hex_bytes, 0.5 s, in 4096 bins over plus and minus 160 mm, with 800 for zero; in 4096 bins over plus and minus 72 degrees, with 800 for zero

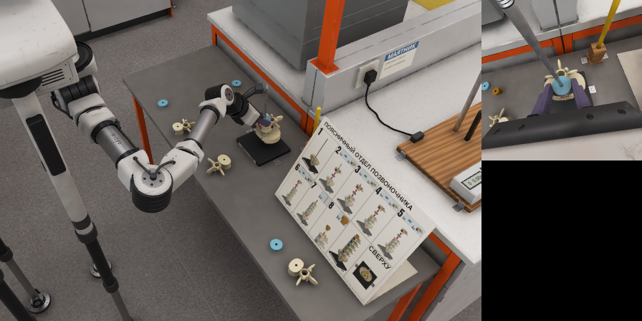R 76 1036 1091, 59 72 37, 53 0 -85, 36. Base. Camera 1171, 0 75 66, 100 -1 0

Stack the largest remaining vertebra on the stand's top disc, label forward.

800800800800800800904800800800
